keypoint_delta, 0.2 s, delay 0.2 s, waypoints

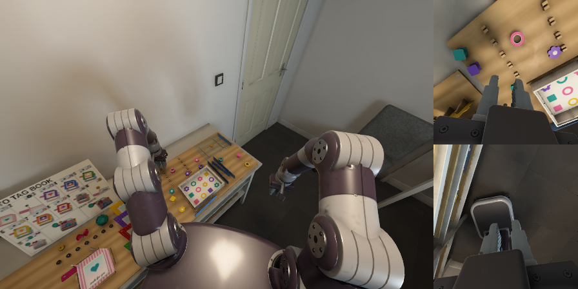R 284 695 310, -1 100 0, 98 1 -21, 20. L -321 720 484, -1 100 1, 100 1 -5, 24. Base. Camera 1711, 0 74 67, 100 0 0

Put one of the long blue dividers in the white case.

R546495549503500500503499500 L594526512501499512502500492
